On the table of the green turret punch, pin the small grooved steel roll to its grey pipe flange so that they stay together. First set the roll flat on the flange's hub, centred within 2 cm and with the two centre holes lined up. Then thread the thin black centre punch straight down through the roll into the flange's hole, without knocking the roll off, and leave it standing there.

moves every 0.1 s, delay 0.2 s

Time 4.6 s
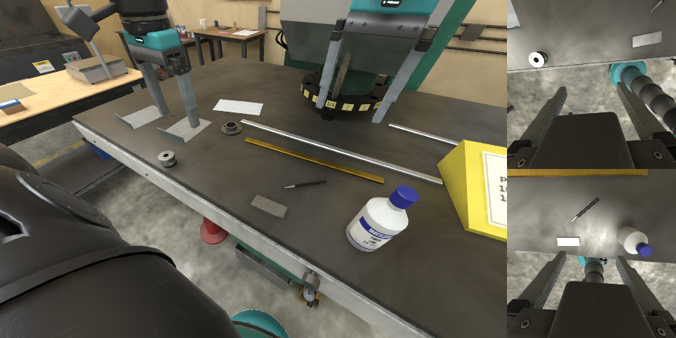C546 R541539319500600501585500447080e575497264 L461550332500600500585500448080e407502294

hold
R504500496501499500500 L494506505502498499500
R510499489503497501500 L486516512505495498500e489519494
R514498484504496501500 L482523517507493498500e488508485
R516498482504496501500 L480524519509492498500e489493477
R516497482505496501500 L478525520509491498500e491488476
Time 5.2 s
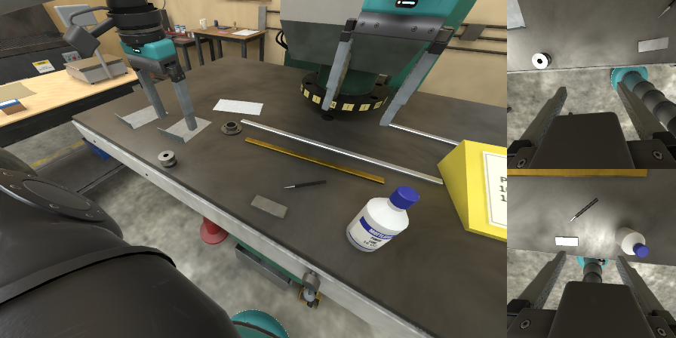C546 R544538316499600504587502450080e579497262 L458554335502600505588501452080e405507293

R516498481505496501500 L475528522509490497500
R518498480505495501500 L474531524510490497500
R519498480505495502500 L473532524511490497500
R519498479505495502500 L473532524511489497500
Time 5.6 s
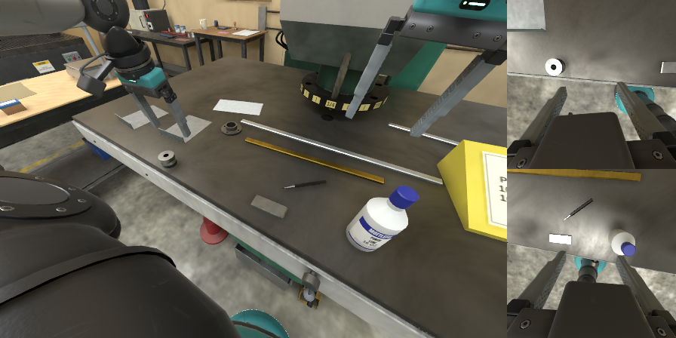C546 R551538308497599511589507456080e590498252 L447566345504598519594503465080e401504284

R519498479505495501500 L474532524511489496500
R519497479505495501500 L475533523510489496500
R518497479505495501500 L476534522510490497500
R517498480504495501500 L478534520510490497500
